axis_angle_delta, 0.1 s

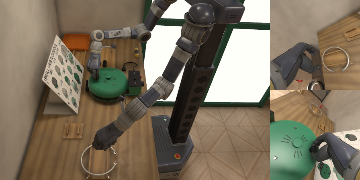R 510 -42 122, 1 -1 -100, 25 97 -1, 19, tips 13 28 124, 24 62 126, 7 62 125, -10 42 56, -22 42 51. L 501 504 208, 0 0 -100, -99 -16 0, 42, tips 15 -18 124, 23 -75 126, 6 -75 125, -10 -40 66, -21 -39 60. Base. Camera 548 1085 1092, -18 -70 -69, -98 17 8

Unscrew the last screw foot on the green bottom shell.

right position: -0.2 -0.1 0.1; rotation: 0.00 0.03 1.00 26.0; gripper: 0.4; thumb: 0.2 1.6 -0.5; index: -0.2 -1.2 -0.4; middle: -0.1 -0.9 -0.4; ring: 0.0 0.0 0.0; little: 0.0 0.0 0.0
left position: -0.1 0.0 0.0; gripper: 4.2; thumb: 0.0 0.0 0.0; index: 0.0 0.0 0.0; middle: 0.0 0.0 0.0; ring: 0.0 0.0 0.0; little: 0.0 0.0 -0.1
base: 0.0 0.0 0.0
